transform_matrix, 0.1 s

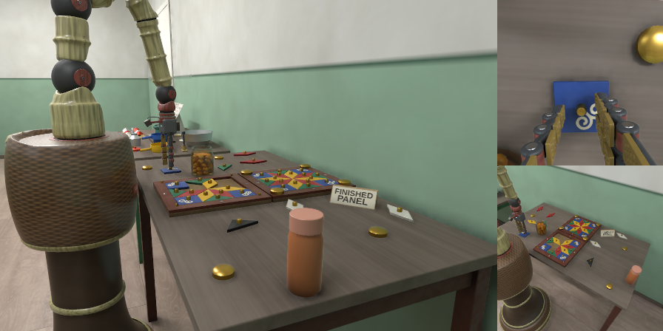R 279 270 47, 0 0 -100, -42 91 0, 36. Base. Camera 524 -1207 371, 6 97 -23, 100 -6 0
matrix: -0.910 -0.416 -0.003 0.279 -0.416 0.910 -0.001 0.270 0.003 0.001 -1.000 0.047; gripper: 0.036
base: 0.000 0.000 0.000

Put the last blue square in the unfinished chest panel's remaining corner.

matrix: -0.909 -0.416 -0.003 0.280 -0.416 0.909 0.000 0.272 0.003 0.002 -1.000 0.039; gripper: 0.018
